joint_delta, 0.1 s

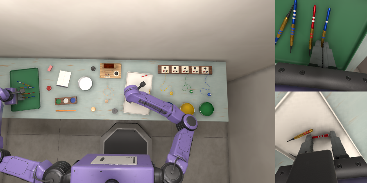R joints 54 29 111 104 -78 -122 -39, 449 -67 18, 0 0 -100, 53 85 0, 44. L joints 93 83 66 70 72 84 -120, 431 643 17, 0 1 -100, -99 -15 0, 6. Torso joints 724. Base. Camera 341 -89 1169, 13 -1 -99, 2 -100 1

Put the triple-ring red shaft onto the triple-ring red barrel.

R500500500499500500500510 L500500500500500500500494 B500500500
